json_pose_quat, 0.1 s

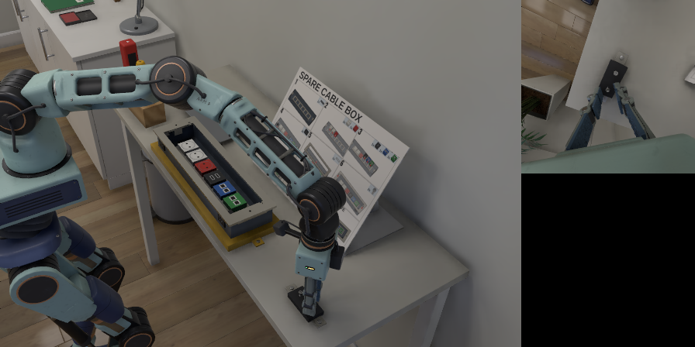R 427 -533 42, 0 0 -100, 76 65 0, 28. Base. Camera -25 -1100 974, 39 67 -64, 87 -50 0
{"arm": {"position": [0.427, -0.533, 0.042], "rotation": [0.001, 0.418, 0.908, 0.001], "gripper": 0.028}, "base": [0.000, 0.000, 0.000]}

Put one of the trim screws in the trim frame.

{"arm": {"position": [0.427, -0.533, 0.038], "rotation": [0.002, 0.418, 0.908, 0.001]}}
